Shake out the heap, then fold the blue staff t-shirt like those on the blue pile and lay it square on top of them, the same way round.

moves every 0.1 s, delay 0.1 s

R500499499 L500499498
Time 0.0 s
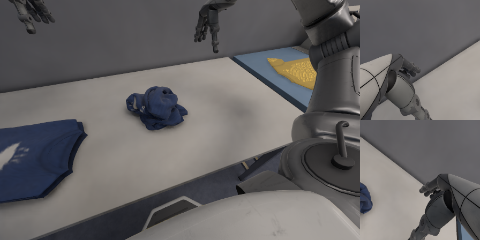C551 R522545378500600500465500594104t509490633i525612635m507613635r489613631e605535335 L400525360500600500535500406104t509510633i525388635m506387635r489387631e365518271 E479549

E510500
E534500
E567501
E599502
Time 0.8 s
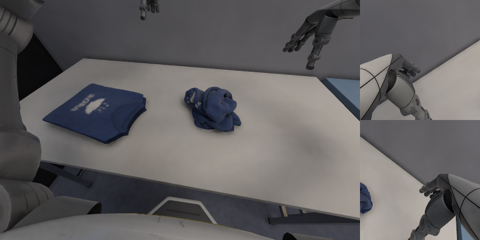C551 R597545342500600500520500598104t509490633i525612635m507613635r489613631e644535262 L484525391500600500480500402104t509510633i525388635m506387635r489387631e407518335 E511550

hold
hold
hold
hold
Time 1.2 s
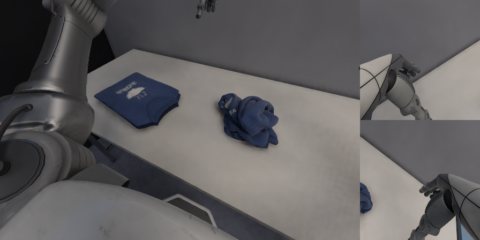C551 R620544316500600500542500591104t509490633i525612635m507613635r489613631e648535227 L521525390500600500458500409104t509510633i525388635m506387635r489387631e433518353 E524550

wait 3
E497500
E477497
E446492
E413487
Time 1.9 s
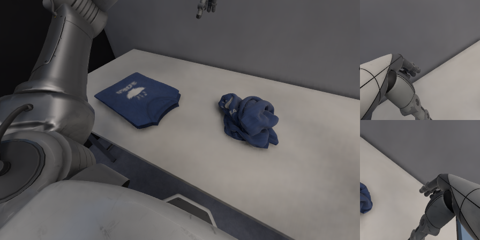C551 R620544316500600500542500591104t509490633i525612635m507613635r489613631e647535227 L522525390500600500458500409104t509510633i525388635m506387635r489387631e434518353 E524550

E393485
E392485
E411487
E444492
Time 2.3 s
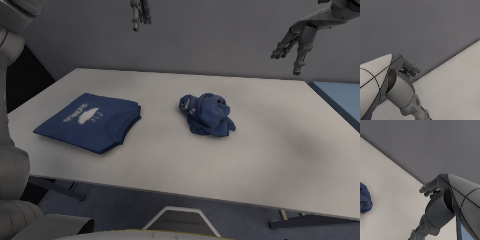C548 R576546357500600500503500600104t509490633i525612635m507613635r489613631e636536286 L457526386500600500497500400104t509510633i525388635m506387635r489387631e390519317 E501547

hold
hold
hold
hold
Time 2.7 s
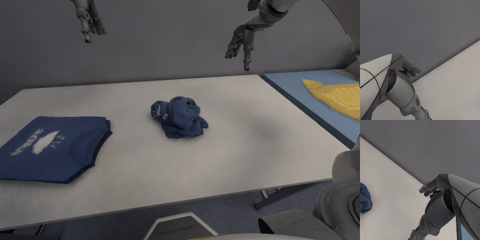C547 R550546369500600500484500599104t509490633i525612635m507613635r489613631e623537312 L427527375500600500516500401104t509510633i525388635m506387635r489387631e375519295 E490545

hold
hold
R493509493t500502501i500498501m500498500r500498500
R486519488t501505501i500495501m500494500r500495500
R483524485t501505500i500492500m500491500r500491500
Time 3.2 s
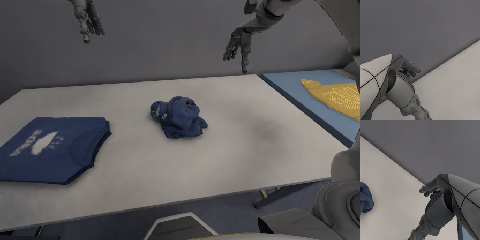C547 R548549368500600500484500599104t509491633i525611635m507612635r489612631e623537312 L427527375500600500516500401104t509510633i525388635m506387635r489387631e375519295 E490545

R483524485t501505500i500493499m500495500r500495500
R483524486t501504500m500495500r500495500
R483524486t501504500i500501499
R483524486i500499500m500499500
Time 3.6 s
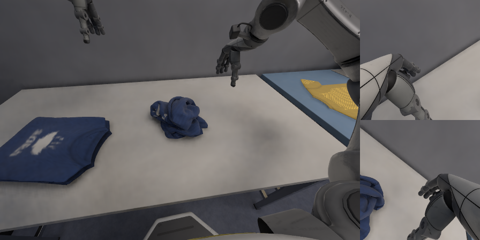C547 R541560363500600500484500599089t510498634i525602635m506604635r489604631e622541313 L427527375500600500516500401104t509510633i525388635m506387635r489387631e375519295 E490545

R483523486t500508501i500496501m500498500
R483523485t500501500i500499500m500499500
R483524485t500499500i500501500
R483524486
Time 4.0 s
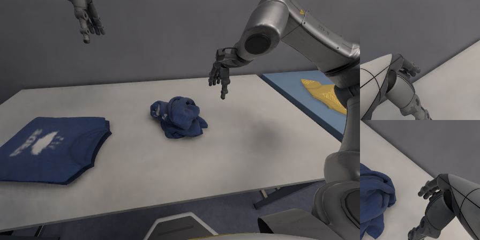C547 R534570357500600500484500599082t511503634i525600636m506602635r489603631e620545316 L427527375500600500516500401104t509510633i525388635m506387635r489387631e375519295 E490545

R484523486
R484523486
R485522486
R490514491
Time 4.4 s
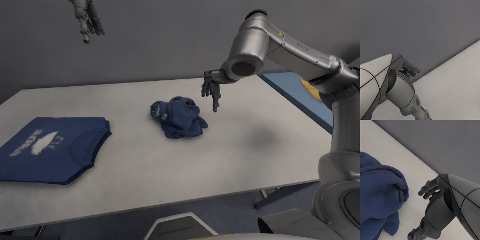C547 R528579352500600500484500599085t510500634i525602635m506602635r489603631e616550320 L427527375500600500516500401104t509510633i525388635m506387635r489387631e375519295 E490545

R496504496
L500499499
hold
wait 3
R500499498
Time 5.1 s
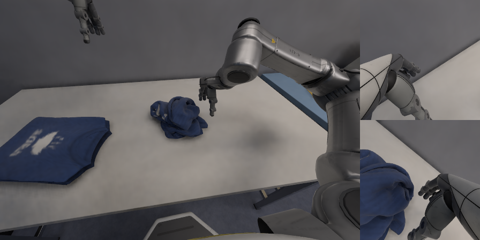C547 R525583350500600500484500599085t510500634i525602635m506602635r489603631e614552322 L427527375500600500516500401104t509510633i525388635m506387635r489387631e375519295 E490545

hold
hold
hold
R498510499
R497521498
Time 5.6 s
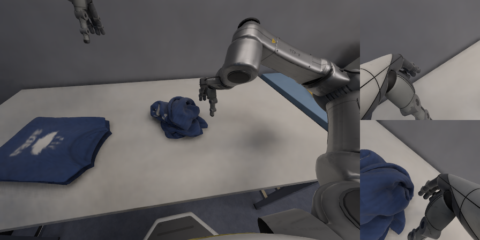C547 R525583350500600500484500599085t510500634i525602635m506602635r489603631e614552322 L427527375500600500516500401104t509510633i525388635m506387635r489387631e375520295 E490545

R497527498
R497527498
R497527497
R497525497
